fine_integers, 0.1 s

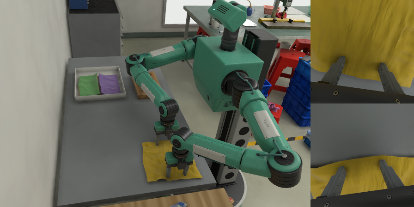R 382 162 14, 1 0 -100, -100 3 -1, 66. L 387 366 14, 0 -1 -100, -100 2 0, 66. Base. Camera 739 1105 938, -24 -79 -57, -97 25 6
38217,16205,1387,-21835,22522,-102,6605,38739,36577,1355,21943,-22409,93,6586,0,0,0

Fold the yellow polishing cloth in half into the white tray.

38071,16191,2091,-21866,22519,-134,6649,38740,36667,2035,21886,-22442,87,6634,2,5,-1
